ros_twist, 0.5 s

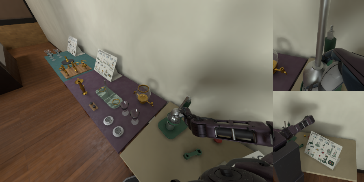R 401 -352 200, 57 30 -77, 47 -88 0, 56, tips 13 5 104, 19 73 105, 5 74 105, -9 36 47, -18 35 43. Base. Head -14 43. Camera 130 -24 708, 71 -18 -68, -25 -97 0

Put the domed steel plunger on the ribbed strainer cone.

twist: {linear: {x: 0.003, y: 0.003, z: -0.042}, angular: {x: -0.12, y: 0.13, z: 0.00}}
gripper: {position: 0.041}
thumb: {thumb_x: 0.000, thumb_y: 0.000, thumb_z: 0.000}
index: {index_x: 0.000, index_y: 0.000, index_z: 0.000}
middle: {middle_x: 0.000, middle_y: 0.000, middle_z: 0.000}
ring: {ring_x: 0.000, ring_y: 0.000, ring_z: 0.000}
little: {little_x: 0.000, little_y: 0.000, little_z: 0.000}
cmd_vel: {linear: {x: 0.000, y: 0.000}, angular: {z: 0.000}}
head: {pan: 0.00, tilt: 0.00}
